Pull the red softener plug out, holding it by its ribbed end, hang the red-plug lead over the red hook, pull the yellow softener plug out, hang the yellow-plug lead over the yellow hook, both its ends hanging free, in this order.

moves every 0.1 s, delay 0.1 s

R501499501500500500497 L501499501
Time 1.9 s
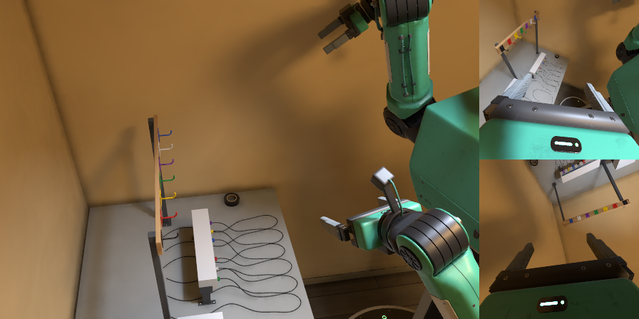C540 R558653561423563495499490400110e582586480 L549655396473556578593494537110e618692320

R500500502500501499500
R499502503501502496496
R495505505502504491500
R491508507503506487497
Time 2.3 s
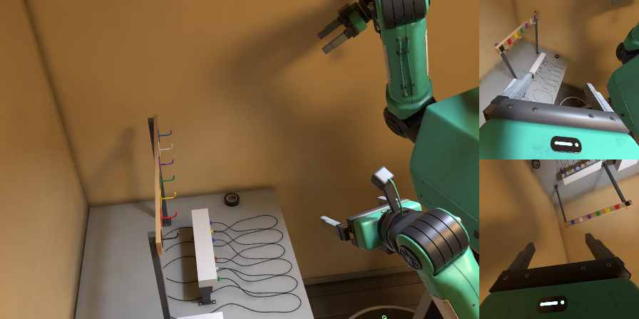C540 R557653562425567497496491400105e580587480 L549655397473556578593494537110e617692320

R488510510505509482500
R486512512507512478500 L501500500
R485513513509514476500
R485513513510515475495
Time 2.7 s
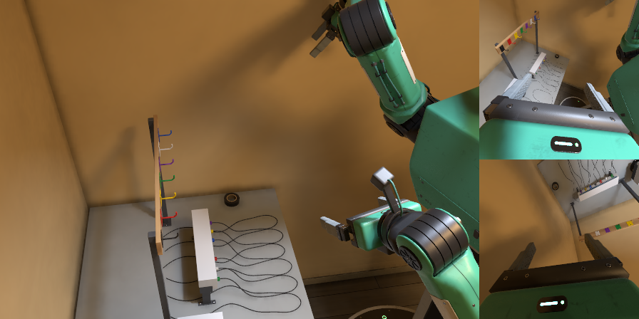C540 R551658566448584512481502402102e563598472 L549656396473556578593494537110e618692320

R486512513512516476500
R488510512515516477497
R488509510517516478500
R488508509519516479500
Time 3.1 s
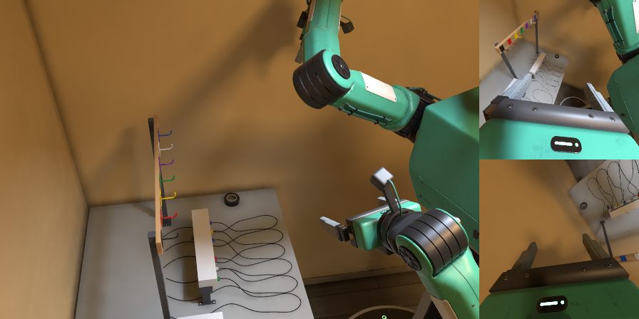C540 R545664571486592537464530412094e543623463 L549655396473556578593494537110e618692320

R488508508520515481500
R487507506522513482495
R487506505524511483500
R487506503525510484497
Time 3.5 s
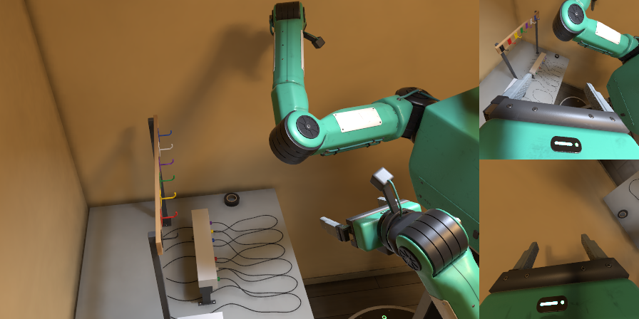C540 R540667574521575563461565435089e532656456 L549656396473556578593494537110e618692320

R486506502526508485500
R485507501527506485497
R483508499528504486500
R483509497528502487497
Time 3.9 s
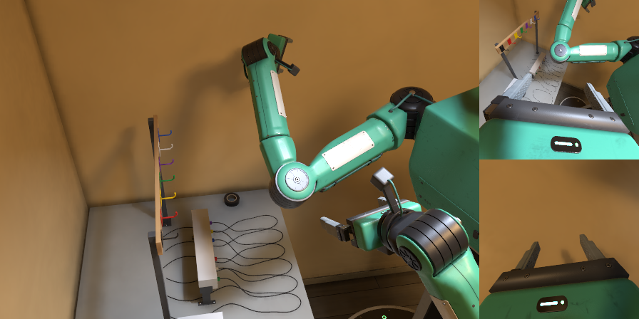C540 R533670575543539582474592470083e531693456 L549655396473556578593494537110e618692320

R483510495529499487500
R482512494528496486497
R481514493527493486500
R481516492527491486496
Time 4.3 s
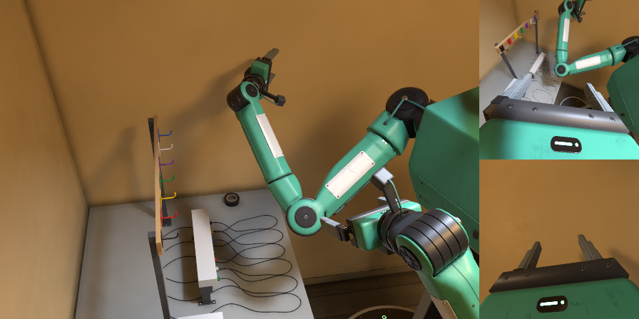C540 R525675573543494590493599510077e543727461 L549655396473556578593494537110e618692320

R480518490526489485500
R480521488525488484497
R480524487523486483500
R480526486521484483496
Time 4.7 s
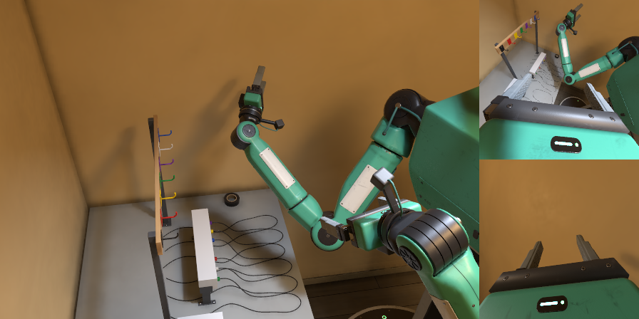C540 R516683569522453585510588546070e564755473 L549655396473556578593494537110e618692320

R480528485519483482500
R481530483518483480497
R482533482517483479500
R482535480515483478496
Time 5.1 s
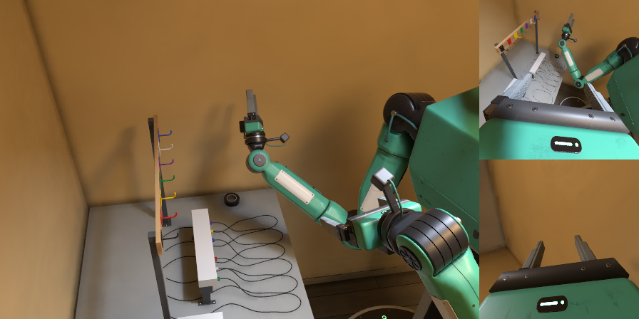C540 R508696562486430570517568572063e589771488 L549655396473556578593494537110e618692320

R483537479513483477500
R484538477512483476496
R484540475512483475500
R485541473511484474496
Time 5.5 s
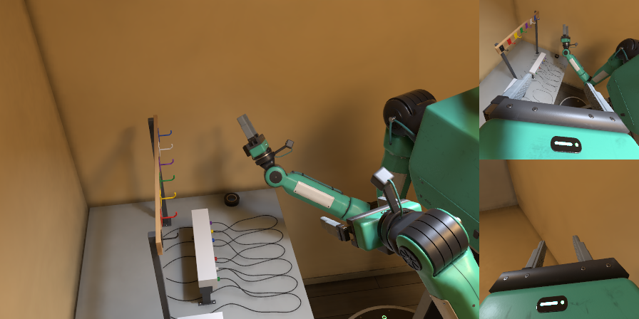C540 R500712553446430548516547587055e613776503 L549655396473556578593494537110e618692320

R487542471511484474500
R488543468511485474496
R489545466511485473500
R490546464511486473496
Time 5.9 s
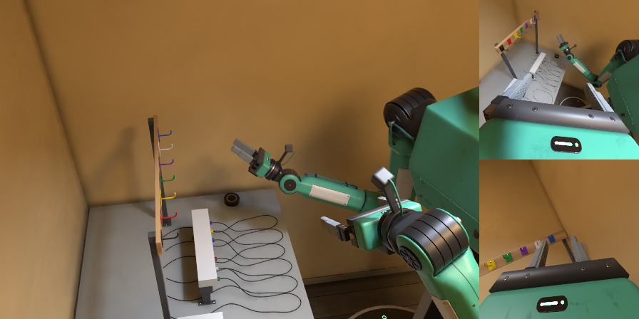C540 R494730540415452522510527596047e629775516 L549655396473556578593494537110e618693320

R491546463511486473500
R492547462510486473496
R494547462510487473500
R496548462511487473496
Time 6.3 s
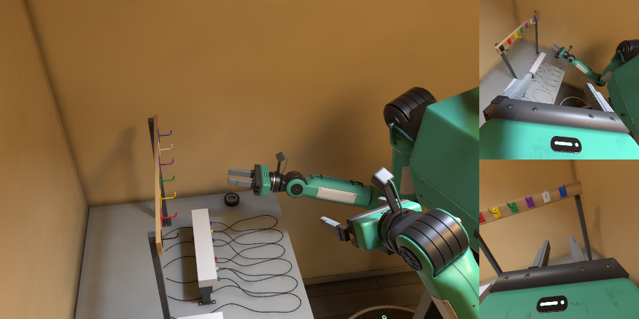C540 R489751523401488498497511599039e635773522 L549655396473556578593494537110e618693320

R496548463510488473500
R497549465510489472497e481505487
R498549466509492471500e476506478
R499548468508494471500e471506474
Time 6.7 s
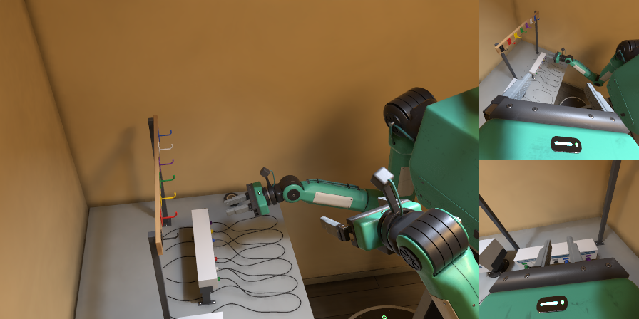C540 R487772508406529483482501598032e631774520 L549655397473556578593494537110e618692320

R499546471507498470500e467505470
R500543473506501470500e464503468
R500536477506503474500e466501469
R501529482505503478497e470499474
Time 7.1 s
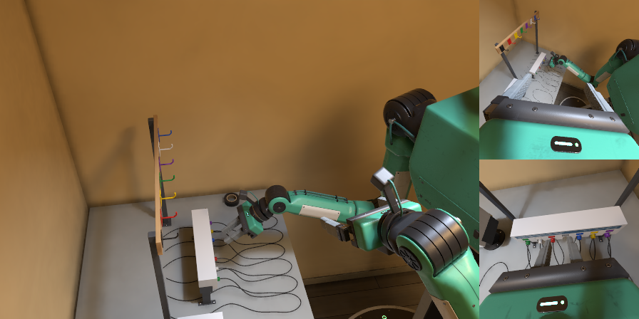C540 R487791495427567485480500598032e619776509 L549655396473556578593494537110e618692320

R502520487503503484500
R502512492502503489500
R502506496501502494500
hold
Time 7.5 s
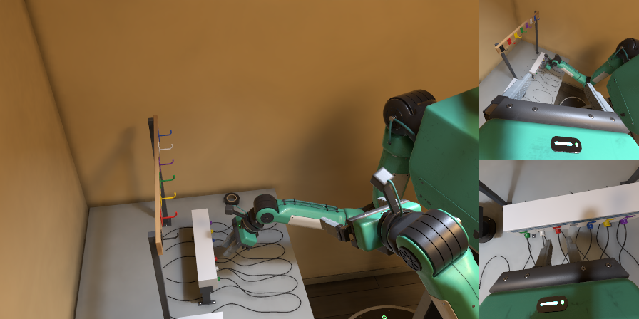C540 R487799490443581491484500599029e609775500 L549655396473556578593494537110e618692320

hold
R500498500500500500500
hold
R500500501
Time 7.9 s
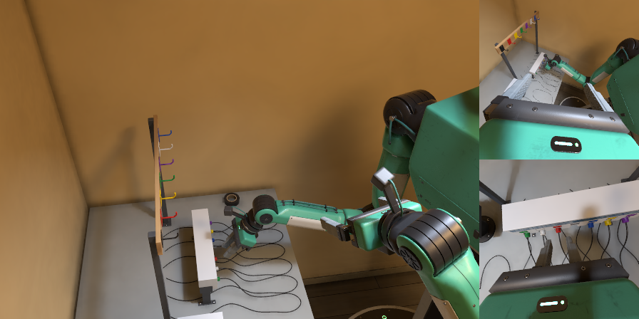C540 R487800489443582491484500599029e608775499 L549655396473556578593494537110e618692320

R498504501
R495509501
R491514500500501500500
R489517500 L501499501
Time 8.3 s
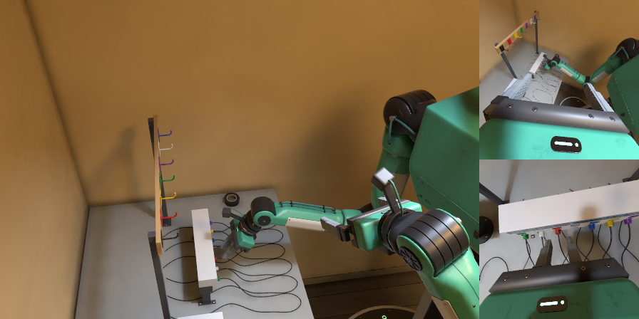C540 R485803489443582491484500599029e607775499 L549655396473556578593494537110e618692320

R489515500
R491511500
R494506500
R497503500
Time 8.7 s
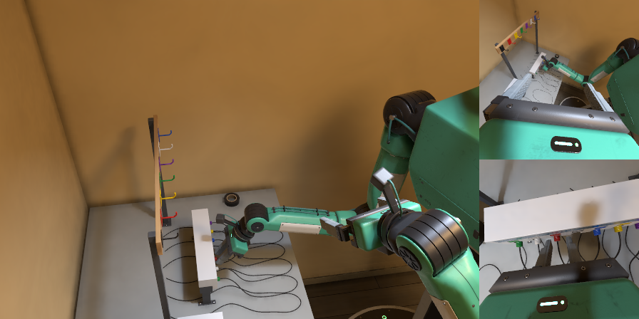C540 R480809489444582492485500599029e604775499 L549655396473556578593494537110e618692320

R499501500
hold
R500499501500500500471
hold
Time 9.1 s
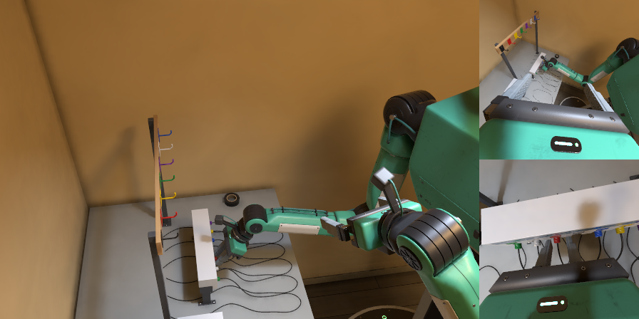C540 R480809489443582492485500599025e603775499 L549655396473556578593494537110e618692320

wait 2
R500499502
R501499502
R504499503
R509499503
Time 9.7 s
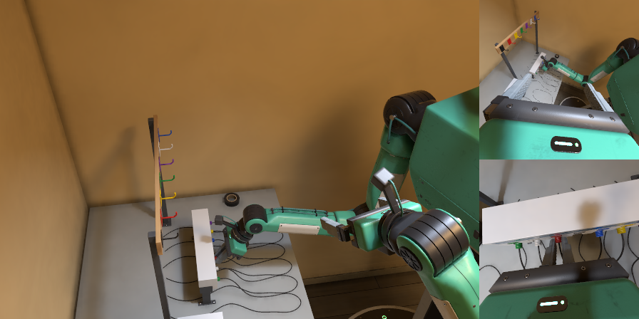C540 R480809489444582491485500599011e603775499 L549655396473556578593494537110e618692320

R515499504
R520499505
R520499505
R515500502
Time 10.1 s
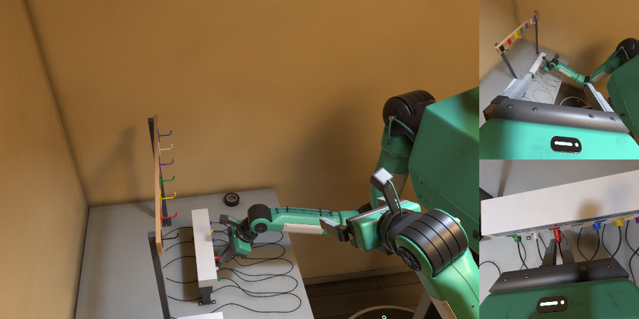C540 R484809490443582492485500599011e607775500 L549655396473556578593494537110e618692320

R509500501
R505500501
hold
hold
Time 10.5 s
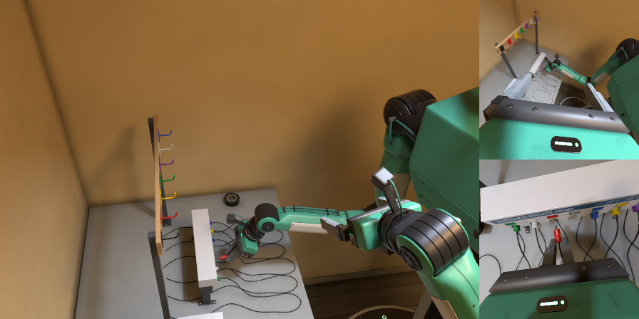C540 R489810490444582492485500599011e612776500 L549655396473556578593494537110e618692320

hold
hold
hold
R501498501
hold
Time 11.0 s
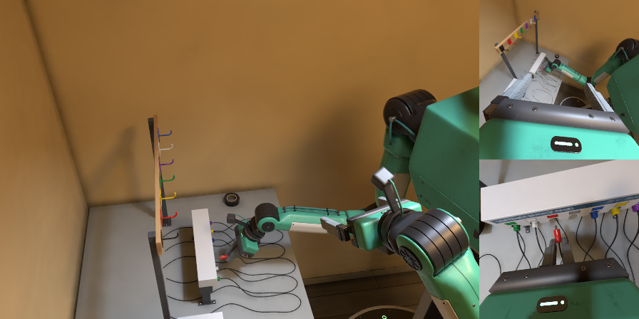C540 R489809490444582492485500599011e612776500 L549655396473556578593494537110e618692320

hold
R501498500
R502492500
R503483500
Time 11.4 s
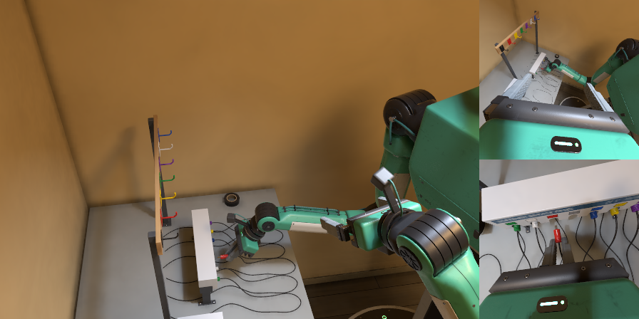C540 R489809491444582492485500599011e612776501 L549655396473556578593494537110e618692320

R503469499500501501500
R502457496
R500450492499500502500
R497448489499500503500
